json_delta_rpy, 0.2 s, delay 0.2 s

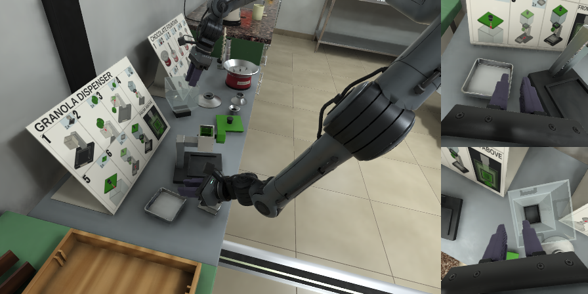R 641 -135 192, 27 21 -94, 60 -80 0, 30. L 527 292 63, 86 -17 -48, -20 -98 0, 24. Base. Camera 390 758 667, 8 -75 -66, -97 -20 11

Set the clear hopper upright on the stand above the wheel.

{"right": {"position": {"x": 3.5, "y": 3.5, "z": -15.0}}}
